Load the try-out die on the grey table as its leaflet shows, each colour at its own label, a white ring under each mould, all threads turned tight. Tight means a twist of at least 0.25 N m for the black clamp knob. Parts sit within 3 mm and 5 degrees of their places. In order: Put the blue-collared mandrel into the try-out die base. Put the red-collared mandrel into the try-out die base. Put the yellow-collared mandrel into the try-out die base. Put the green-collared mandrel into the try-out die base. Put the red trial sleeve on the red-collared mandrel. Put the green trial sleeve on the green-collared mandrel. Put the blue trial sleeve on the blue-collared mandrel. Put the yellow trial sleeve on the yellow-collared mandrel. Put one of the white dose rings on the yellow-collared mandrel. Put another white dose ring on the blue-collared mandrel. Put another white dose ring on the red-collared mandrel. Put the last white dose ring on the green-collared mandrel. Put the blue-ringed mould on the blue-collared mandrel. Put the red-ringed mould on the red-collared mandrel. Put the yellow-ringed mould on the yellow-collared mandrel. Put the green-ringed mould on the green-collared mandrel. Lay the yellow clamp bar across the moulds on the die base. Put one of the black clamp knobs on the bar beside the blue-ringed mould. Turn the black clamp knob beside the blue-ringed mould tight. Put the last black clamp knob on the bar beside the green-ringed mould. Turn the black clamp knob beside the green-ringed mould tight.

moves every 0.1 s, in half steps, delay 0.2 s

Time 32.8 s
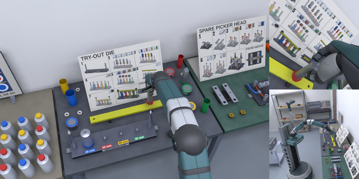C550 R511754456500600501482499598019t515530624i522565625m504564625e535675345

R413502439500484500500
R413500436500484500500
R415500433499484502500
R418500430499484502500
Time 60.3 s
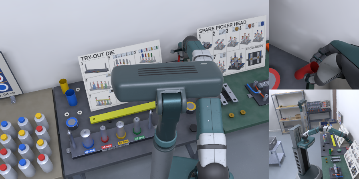C550 R562771533500600500501500600034t515523624i521571625m504572625e564692420

Rt500503500i500499500m500499500
Rt500506498i500498499m500500499
R500496500t501510498i499497499
R500482497t501508498i499495498m501498499
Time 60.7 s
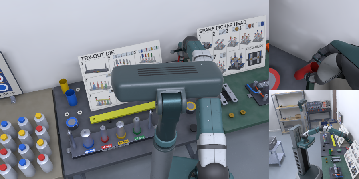C550 R562771533500600500501500600027t515525625i521568626m504568625e564692420

R499464492t501508498i499493498m501497499
R496442476m500496499
R490424461500498500500i500493499
R485418442t501509498
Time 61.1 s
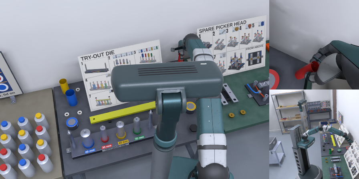C550 R561766532500600500501500600025t515528624i521568625m504568625e564689419

R481422427497498500500
R479428420497496500500
R473434418498496499500
R459440419498492499500
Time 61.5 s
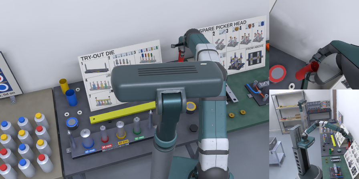C550 R558749518500600501500499600025t515527624i521567625m504567625e563672407

R444448423497490500500
R429458429497488500500
R417468434497484500500
R409476438497482500500
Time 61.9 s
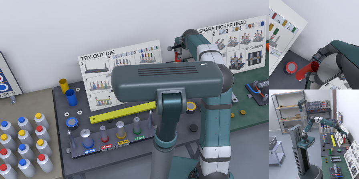C550 R549736501500600501493499600025t515527624i521567625m504567625e560658390

R406482441499482502500
R402486443499480502500
R399490443500478500500
R399496443499478502500
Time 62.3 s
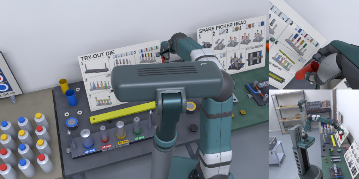C550 R530731487500600501480499598025t515527624i521567625m504567625e556652378

R399498441497480500500
R402498437499478502500
R404500434500478500500
R406500428499478502500
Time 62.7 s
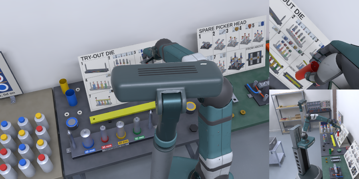C550 R510730474500600500465500593025t515527624i521567625m504567625e553649371

R409500425499478502500
R413500423499478502500
R416500419500476500500
R420500414500476500500
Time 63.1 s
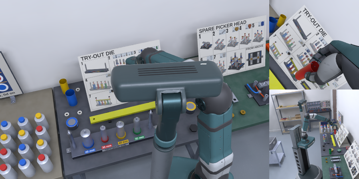C550 R491730458500600501449499586025t515527624i521567625m504567625e551647364

R423500411497478500500
R428500407497478500500
R433500404499476502500
R437502402500476500500
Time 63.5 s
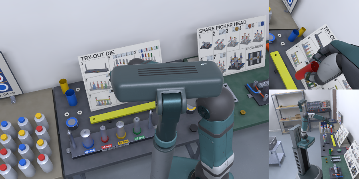C550 R476730440500600500435500576025t515527624i521567625m504567625e550646358

R443504398499476502500
R450516402499478502500
R458524411499480502500
R472530439498486499500
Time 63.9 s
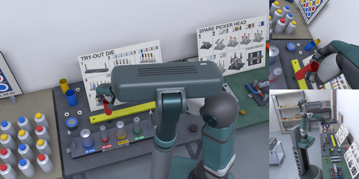C550 R464731419500600501422499563025t515527624i521567625m504567625e552645352

R483532466498492499500
R492522484
R496508492
hold
